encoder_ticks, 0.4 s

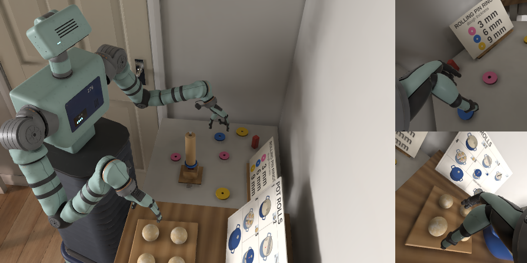R joints 22 15 -9 130 63 -141 76, 426 -190 242, 0 0 -100, 100 0 0, 81, tips 13 -10 103, 18 89 104, 3 90 105. L joints 5 22 25 100 62 -88 26, 433 427 106, 6 -26 -96, -97 -23 0, 47, tips 12 1 104, 12 -79 106, 5 -37 62. Torso joints 317. Base. Camera 872 -744 1262, -31 66 -69, 90 43 0
2301,2216,1947,3525,2761,448,2914,81,13,-10,103,18,89,104,3,90,105,2101,2298,2333,3191,2755,1051,2349,47,12,1,104,12,-79,106,5,-37,62,317,0,0,2048

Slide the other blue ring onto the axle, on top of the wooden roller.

2302,2217,1947,3524,2761,449,2914,81,13,-10,103,18,89,104,3,90,105,2079,2265,2382,3084,2651,1202,2282,46,12,1,104,12,-79,105,5,-37,62,317,0,0,2048
